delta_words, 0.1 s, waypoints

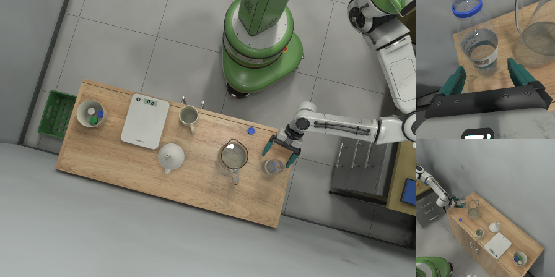R 270 1198 32, -36 61 -70, -89 0 45, 94. Camera 1302, 0 100 9, 100 0 0

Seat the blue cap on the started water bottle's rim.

R right 4 down 1 away 50 tipaway 0 close 5
